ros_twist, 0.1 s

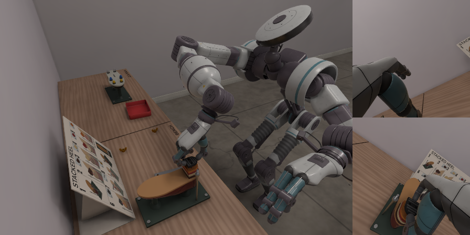R 788 231 168, 1 0 -100, 100 -3 1, 25, tips 24 28 133, 25 90 136, 9 56 78. L 743 562 280, 61 9 -78, -78 -11 -62, 119, tips 21 14 152, 30 -130 154, 6 -130 154. Base. Camera 1097 730 761, -38 -74 -56, -88 47 -3

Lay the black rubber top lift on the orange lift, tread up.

right_twist: {linear: {x: 0.002, y: 0.000, z: -0.010}, angular: {x: 0.02, y: -0.10, z: 0.00}}
right_gripper: {position: 0.010}
right_thumb: {thumb_x: 0.000, thumb_y: 0.000, thumb_z: 0.000}
right_index: {index_x: 0.000, index_y: 0.000, index_z: 0.000}
right_middle: {middle_x: 0.000, middle_y: 0.000, middle_z: 0.000}
left_twist: {linear: {x: 0.000, y: 0.000, z: 0.000}, angular: {x: 0.00, y: 0.00, z: 0.00}}
left_gripper: {position: 0.119}
left_thumb: {thumb_x: 0.000, thumb_y: 0.000, thumb_z: 0.000}
left_index: {index_x: 0.000, index_y: 0.000, index_z: 0.000}
left_middle: {middle_x: 0.000, middle_y: 0.000, middle_z: 0.000}
cmd_vel: {linear: {x: 0.000, y: 0.000}, angular: {z: 0.00}}
